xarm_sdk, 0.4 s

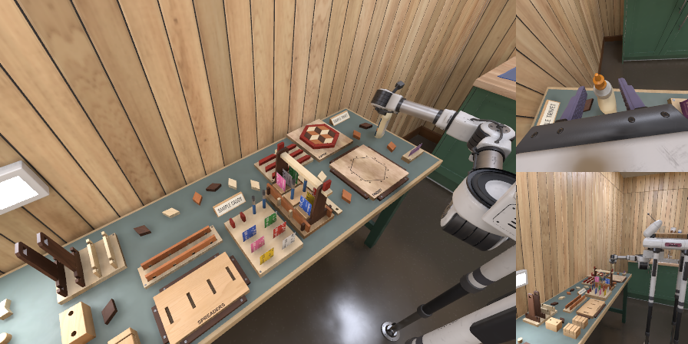R 753 -494 161, 19 -80 -57, -97 -24 1, 58. Base. Camera 258 570 809, 58 -37 -72, -57 -82 -4
arm.set_servo_cartesian([753.4, -493.9, 161.4, 179.3, -55.0, -75.7])
arm.set_gripper_position(449)
base.move(0.0, 0.0, 0.0)

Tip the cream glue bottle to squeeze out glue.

arm.set_servo_cartesian([754.5, -497.8, 84.5, 179.6, -55.1, -75.9])
base.move(-0.1, 0.1, 0.0)
